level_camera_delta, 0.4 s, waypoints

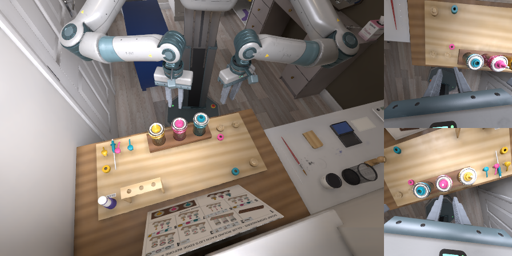R -38 588 448, 1 100 -4, -99 1 14, 32. L 188 588 487, 0 100 1, -87 0 -49, 37. Base. Camera 1656, 5 87 49, 100 -5 0

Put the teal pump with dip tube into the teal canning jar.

R417517485485403505500 L499500500500500500500
